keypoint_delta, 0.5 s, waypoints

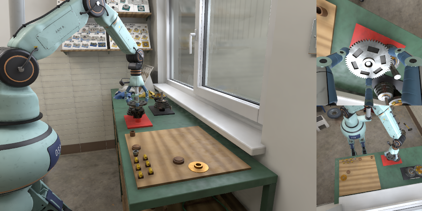R -126 270 1120, -1 100 0, -13 0 99, 103, tips 0 -61 147, 51 28 147, -53 29 147. Base. Camera 403, 0 26 97, 100 2 0

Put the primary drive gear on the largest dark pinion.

R500524499499499516502499486t500538494i457472487m547469486 B500500500
